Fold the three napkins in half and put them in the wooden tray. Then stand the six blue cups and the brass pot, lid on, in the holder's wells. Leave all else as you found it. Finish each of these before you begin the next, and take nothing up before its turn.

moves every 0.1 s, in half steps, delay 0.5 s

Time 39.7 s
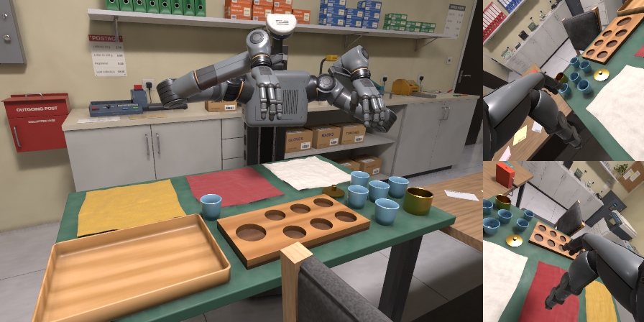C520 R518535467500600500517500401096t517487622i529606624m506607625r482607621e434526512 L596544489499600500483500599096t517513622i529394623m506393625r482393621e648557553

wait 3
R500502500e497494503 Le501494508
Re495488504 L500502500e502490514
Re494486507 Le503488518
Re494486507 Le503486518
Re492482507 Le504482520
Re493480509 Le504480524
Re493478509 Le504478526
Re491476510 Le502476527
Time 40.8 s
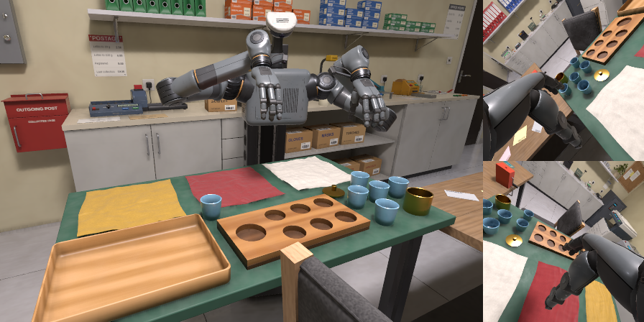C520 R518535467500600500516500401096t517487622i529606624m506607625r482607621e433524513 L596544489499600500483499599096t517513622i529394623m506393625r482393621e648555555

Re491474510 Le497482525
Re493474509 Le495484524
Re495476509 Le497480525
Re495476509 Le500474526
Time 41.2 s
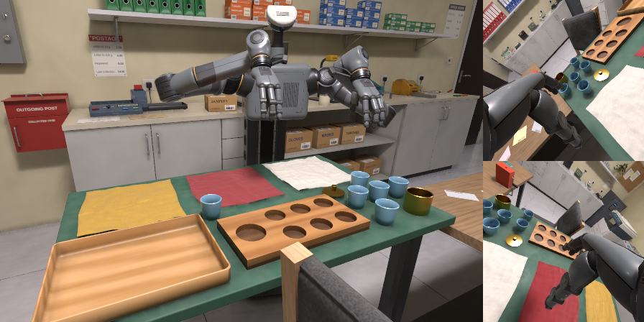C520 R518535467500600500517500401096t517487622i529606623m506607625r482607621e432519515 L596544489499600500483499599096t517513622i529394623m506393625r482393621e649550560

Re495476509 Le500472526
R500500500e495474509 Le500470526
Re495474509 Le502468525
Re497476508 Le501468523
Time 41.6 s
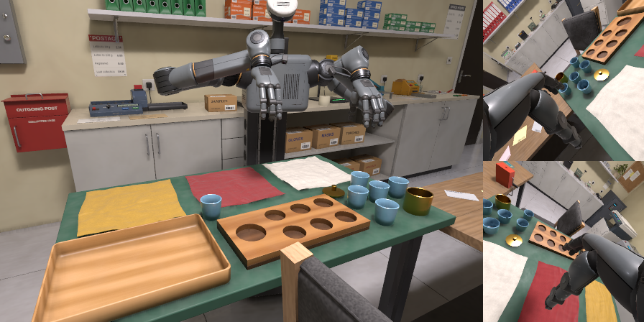C520 R518535467500600500517500401096t517487622i529606623m506607625r482607621e430514517 L596544489499600500483500599096t517513622i529394623m506393625r482393621e648546565

Re499480507 L500500500e499474520
Re498482505 Le500478515
Re498484505 Le501482513
R500498500e499488503 L500498500e499486509
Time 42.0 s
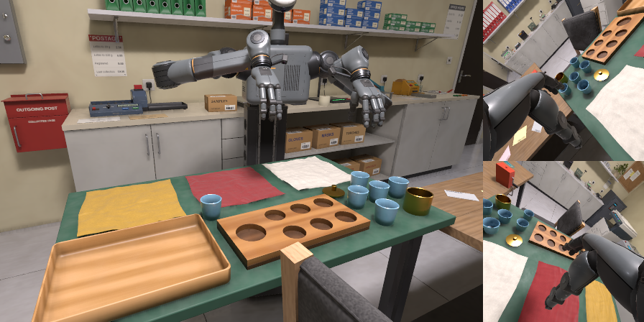C520 R518535467500600500517500401096t517487622i529606623m506607625r482607621e429508519 L596544489499600500483499599096t517513622i529394623m506393625r482393621e648539571

Re501492502 Le499490507
hold
hold
hold
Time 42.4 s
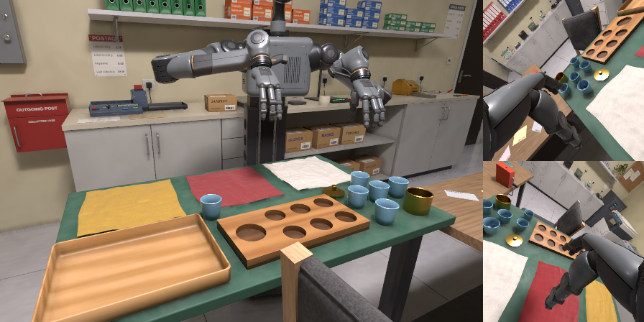C520 R518535468500600500517500401096t517487622i529606623m506607625r482607621e429504520 L596544489499600500483500598096t517513622i529394623m506393625r482393621e648534575

hold
R516510507499494498500t500503501i500497501m500496500r500496500 L489504505500496500500t500497501i500503501m500504500r500504500
R531524513501486497500t500509502i499491501m500491500r501491500 L475510508499492503500t500491502i499509501m500509500r501510500
R545540520501480497500t500511502i499489501m500488500r501488500 L463520509499486503500t500489501i499511501m500512500r501512500
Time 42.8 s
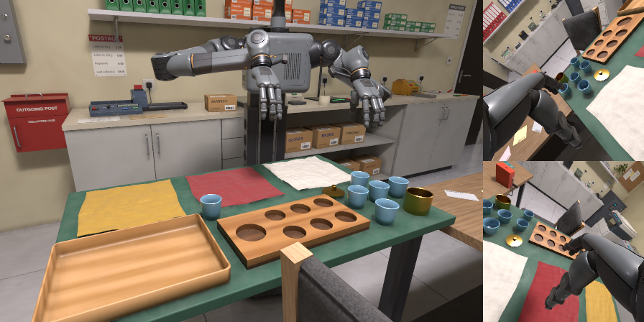C520 R518535468500600500517500401096t517487622i529606623m506607625r482607621e429503520 L597544489499600500483500598096t517513622i529394623m506393625r482393621e648533576

R553552524500476496500t500511501i499488500m500488500r501489500 L457530511499484503500t500489501i499512500m500512500r501512500
R556562525502474495500t500511500i499489500m500488500r501488500 L456540514499484503500t500489500i499511500m500512500r501512500
R553568524502476495500t500509500i499488500m500488500r501488500 L457548516498484505500t500488500i499512500m500512500r501512500
R542574519500480496500t500510500i499488500m500488500r501488500 L464554517499488503500t500489500i499512500m500512500r501512500
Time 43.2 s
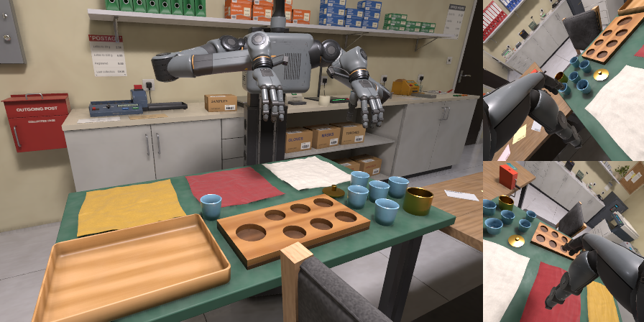C520 R521537469501600500522500402096t517490623i529602625m506603625r482603621e430505520 L594545490498600500480500598095t517510623i529398625m506397625r482398621e647534575

R532576515498486496500t500510500i500496500m500495500r500495500e512532508 L471560518501492502500t500489500i500504500m500505500r500505500
R517578510499492498500t500509500i500495500m500495500r500495500 L479564517501494502500t500497500i500505500m500505500r500505500
R506578508t500501500m500498500 L486568519t500497500m500504500
R498578512502498499500t500509499i499490499m500494499 L490572519t500501500i500501500m500501500
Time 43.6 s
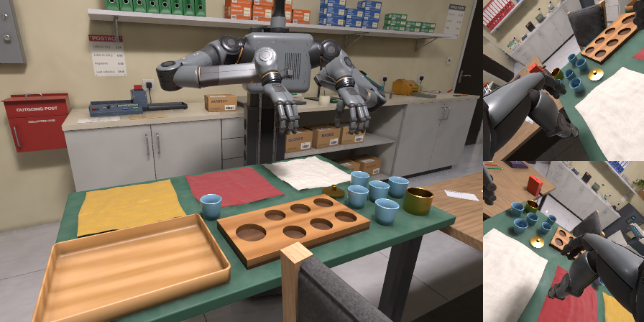C520 R533551474503600502539501408066t517504624i527587625m506588625r484587621e434514519 L584554492496600498468500595065t517495624i527413625m506412625r484413621e642539573

R493572514t500502500i500499500m500498500 L493572516t500492499i500504499m500502499e503502529
R493558514t500510498i500495499m500496499r500499500 L496562512t500499500i500501500m500501500e505500522
R496542510t500498500i500504500m500501500 L497546508t500496500i500503500m500502500
R498522505 L497524503t500502500i500499500m500500501
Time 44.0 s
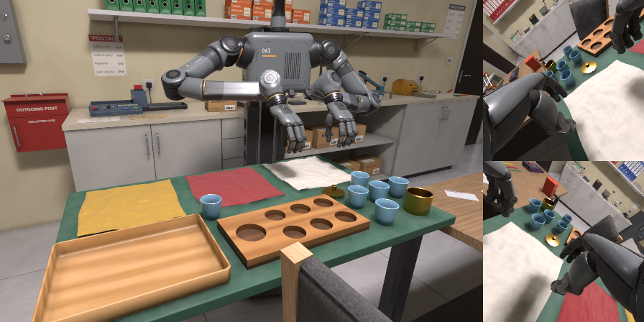C520 R538568477504600502546500411049t517514624i526579625m506580625r484580621e437521521 L579568496495600499463500593050t517487624i526421625m506420625r485421621e639543578

R499508503 Li500499500
L500500500
hold
hold
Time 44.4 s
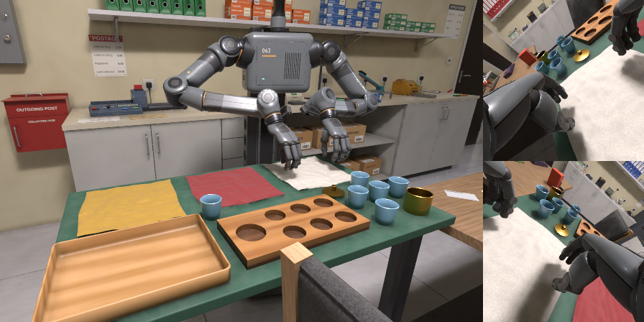C520 R537581480504600503547500412039t517520623i526574624m506576624r485578621e436526526 L578581499495600498463500593044t517484624i526423625m506422624r485422621e639544583

hold
R500508500t500501500r500497500 L502508499t500499500m500501499r500503500
R498518501t500507499i500497500m500499500 L502518499498500501500t500492499i500504500m500503499
R498524501t500502500i500498500 L500524500t500498500i500502500m500503500r500502500
R500520500t500505499i500498500 L500522500t500494500i500503500m500502500r500501500
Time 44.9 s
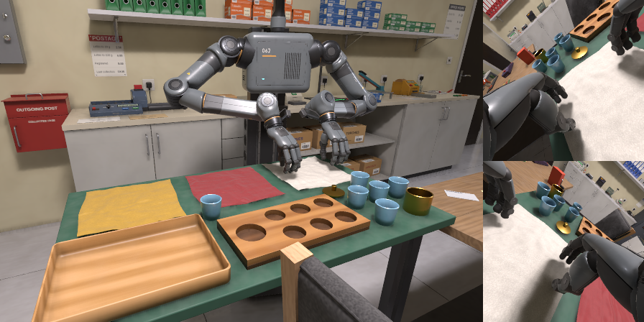C520 R537582480505600503547500411046t517516624i526578624m506578624r485578621e436527526 L578582499495600498463500593046t517485623i526422625m506422625r485422621e639544584

R501512502t501512498i499493499m500496500 L500512500t501487498i499508499m500505499
Rt500500501i500500501m500500501 L500504500t500501500i500501500m500501500
Rt500504500i500497500m500498500
Rt499492501i500502500
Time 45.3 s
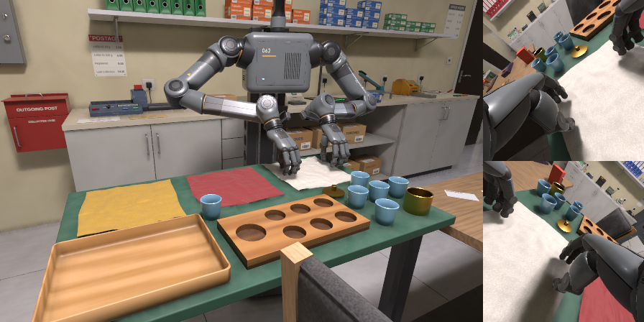C520 R536586480504600503547500411041t517520623i526576624m506577624r485576621e436528527 L578586499495600498463500593039t517480623i526425625m506424624r485424621e638544585

Ri500501500m500499500 Li500498500m500499500
R500502500 L500502500
R500506500 L500506500
R500506500 L500506500
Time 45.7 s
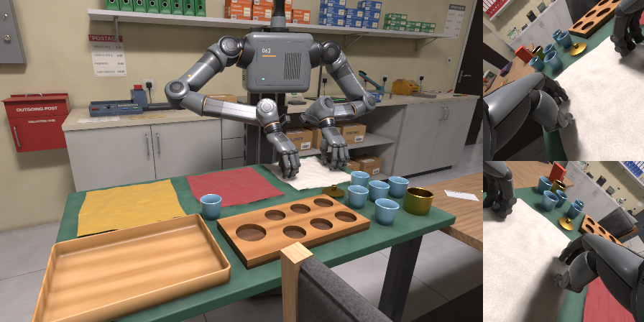C520 R536587480505600503547500412035t517524623i526574625m506576625r485575621e437529528 L578587499495600498463500593035t517478623i526427624m506426624r485424621e638544585

R500506500 L500506500
R500506500 L500506500
R500506500 L499508503
R500508500
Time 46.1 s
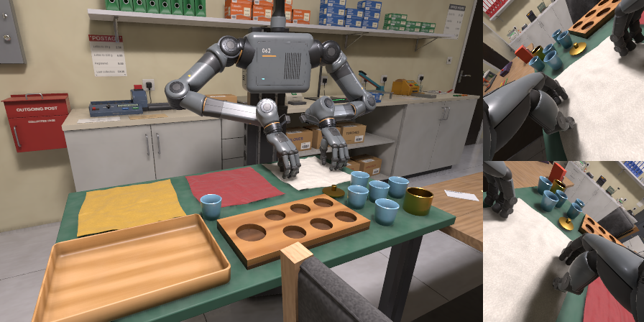C520 R536588480504600503547500411040t516519623i526575625m506575625r485575621e437529528 L578588499495600498463500593039t517482623i526425624m506425624r485424621e638544585

R500508500500500500500
L500508500
Rm500501501 Lt500501501m500500501
hold
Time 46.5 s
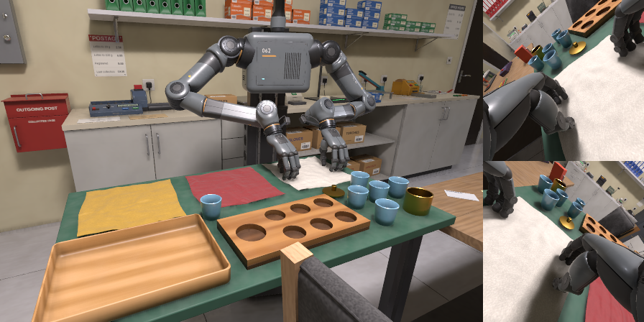C520 R536589480505600502547500412040t516519623i526575625m506575624r485575621e437530528 L578588499495600497463501593039t517481623i526425624m506425624r485424621e638545585

Rt501500500
Rt501503500i500497500m500499501r500497500 Lt500498500i500502500m500502500r500503500
Rt501507499i500496499m500499500r501494500 L500508500t500492499i500504500r501506500
Rt501515497i499492498m500496499 Lt501485497i499508499m500505499
Rt501520496i499490498m500494499r500495500 Lt502479495i499510498m500507498r500504500
R501508502t501518496i499490498m500493499 Lt502481495i499510498m500508498r500503500
Rt502516495i499490498m500491499r500497500 Lt501487497i499507499m500508499r500504500
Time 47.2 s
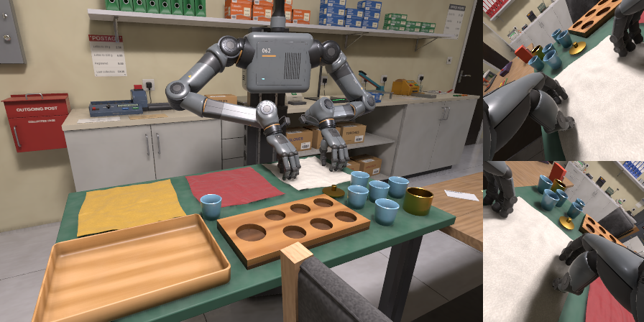C520 R537589480505600502547499412040t517518623i526574625m506574624r485575621e437530528 L578588499495600497463501593039t517481624i526425624m506425625r485425621e638545585

Rt499489504i500504502m500502501r500499500 Lt500497500i500503500r500504500
Rt499489504i500505502m500501501r500497500 Lt498514505i501494502m500497502r500501500
R497508503t499495502i500502501m500499500r500496500 L499506503t499509503i500498501m500500501r500503500
Rt499495502i500500501m500497502r500498500 L499508503t499511503i500497501m500500501r500501500
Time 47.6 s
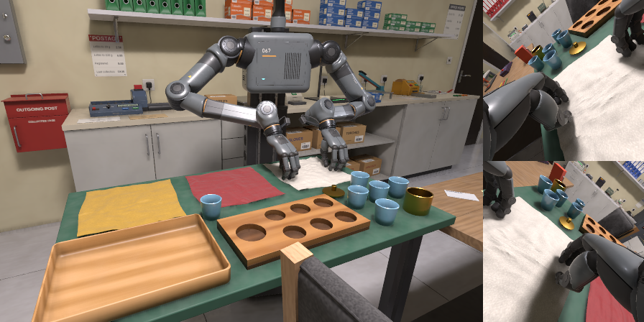C520 R537589479505600501547499412014t518537620i525564623m506572624r486568621e437530528 L578589498495600497463501593013t518462620i525436623m506429623r485431621e638545585

Rm500497501 Lm500503501
Rt500501500i500499500m500500501r500499500 Li500499501
Rt501512497i499493498m500497499r500498500 Lm500503501
Rt501513496i499492498 Lt500499500i500501500m500499500r500502500
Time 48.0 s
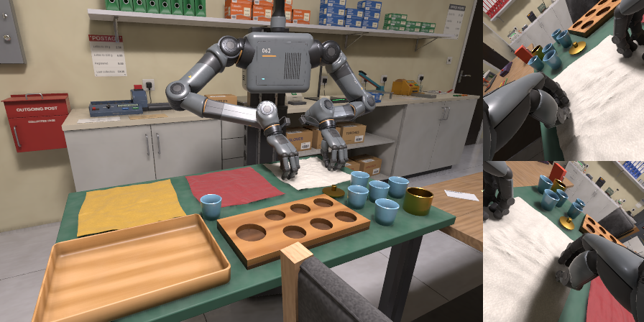C520 R537589480505600501547499412018t518534622i525565624m506570623r486565621e437530528 L578589499495600497463501593016t517466622i525435624m506431624r486434621e638545585

Rt501508498i500496499 L499508503t500492498i500505498m500502499r500503500
Rt499488503i501506502m500495501r500502500 Lt501488497i499507498m500503499
Rt499489503i500505501m500501501r500499500 Lt501486496i499507498m500505499
Rt499496501i500501500m500500501r500498500 L499506503t502482493i499509497m500507499
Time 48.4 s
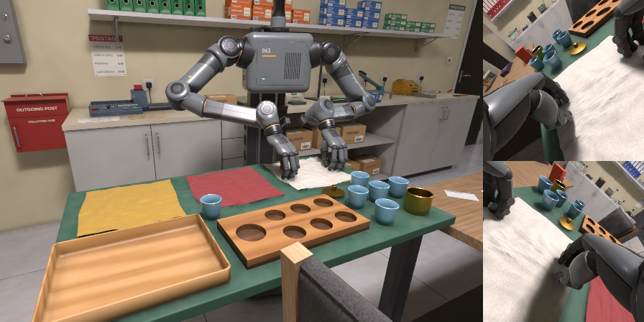C520 R537589480505600501547499412015t517535622i525563624m506570624r486564621e437530528 L578589498495600497463501593019t517469623i525435625m506432624r486435621e638545585

Rt500497500i500501500r500499500 Lt502484493i499509497m500508498r500501500
R500500500500500500500t500504499i500497500m500498500r500498500 L500500500500500500500t501490496m500507499
Rt501511497i500494499m500496500r500499500 Lt502492497m500505499r500502500
Rt502517494i499491497m500494498 Lt502491497i499509497m500503500r500503500
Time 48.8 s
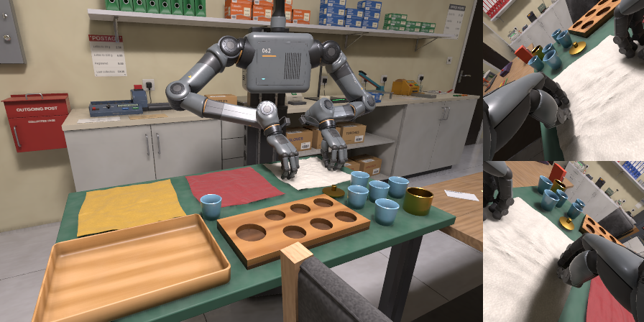C520 R537589480505600501547499412015t517534623i525563624m506569624r486564621e437530528 L578589498495600497463501593005t518459620i525441623m506432623r486438621e638545585

Rt501513495 Lt502490496i499510497m500503500r500503500
Rt501508497i500495498m500496499r500499500 Lr500503500
Rt499484505i501508502m500501502r500501500 Lt499516505i500496501m500498502r500500499
R500496500t499478505i501513502m500506502r499509500 L500496500t500522505i501490501m500491502r499491500
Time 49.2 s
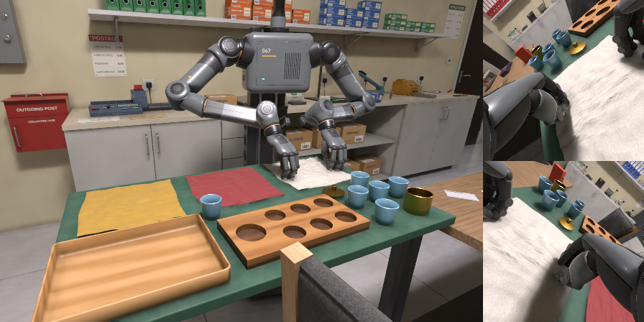C520 R537589480505600501547498412010t517538622i525560624m506568624r486561621e437530528 L578589498495600497463501593000t517452618i524443622m506440622r486439621e638545585

R498488501t499474504i501516502m500512501r499511500 L501490502t500526504i501485501m500486502r499485500
R499484503499500498500t500478501i502518501m500515500r499514500 L499484503497500499500t500523502i502482501m500486501r498482500
R499482503t500480500i502518500m500516500r498517500 L499484503t500520501i502482501m500485501r499488500
R499488503t500482500i502518500m500517500r499515501 L499488503t500519500i502482500m500484500r499486501
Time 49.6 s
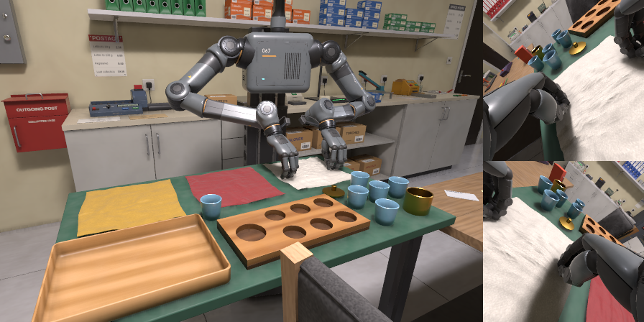C520 R537589480505600501547499412000t518544620i524557623m506564623r486561621e437530528 L578589498495600497463501593000t517453619i524443623m506442623r486442621e638545585

R500496500r499514500 Lt500515500i501486500m500484500r499485500
Rr499509499
hold
Rt500499500
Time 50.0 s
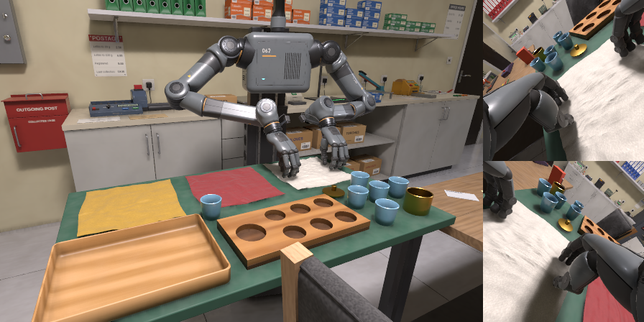C520 R537586480506600501547498412048t517515624i526579625m506579624r485576621e436529528 L578586499496600496463502593042t517483624i526423625m506425625r485424621e638545585

Lr500499500
hold
hold
hold
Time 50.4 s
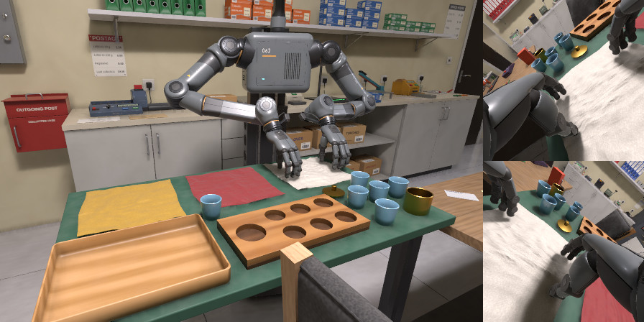C520 R537585480506600501547498412071t517503624i528591625m506591624r483591621e436529528 L578585499496600496463502593071t517497624i528410625m506410625r484410621e638544585

hold
hold
hold
R500508500497502499500 L500510500499500498500
R500514500 L500516500
R500512500498500501500 L500512500
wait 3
R499500503 L501502502
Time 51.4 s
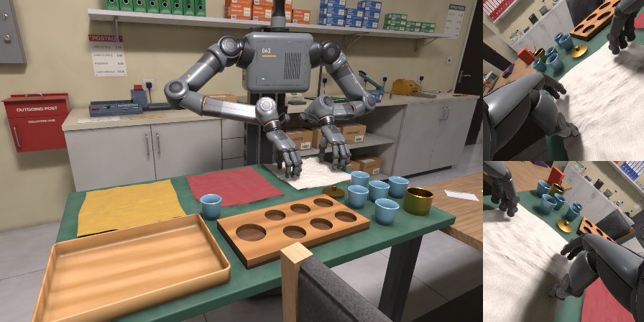C520 R537587480506600500546497411072t517503624i528591625m506591624r483591621e436530529 L578587499497600496463503593071t517498624i528409625m506409625r483409621e638545586

R498504501 L500504500
R500506500 L500504500
R502506499 L500504500
R500506500 L500506500
R500506500 L500508500
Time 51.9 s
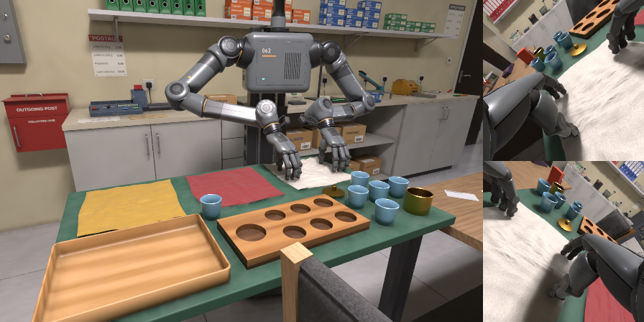C520 R537588480506600499546497411072t517503624i528591625m506591624r483591621e436530529 L578588499496600495463503593071t517498624i528409625m506409625r483409621e638545586

hold
R500508500
Rt501500500 L500506500
hold
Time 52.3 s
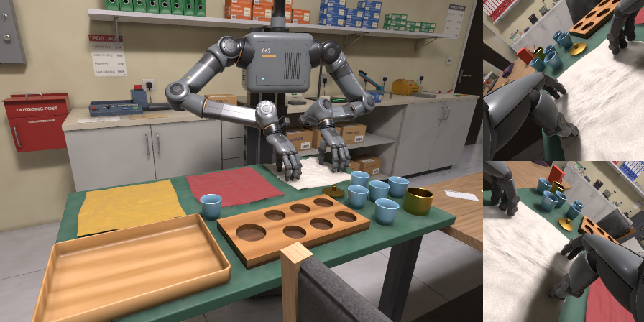C520 R537589480506600499546497411072t516502624i528591625m506591624r483591621e437531530 L578588499496600495463503593072t517498624i528409625m506409625r483409621e638545586

R498506501 Lt501499499
hold
hold
hold
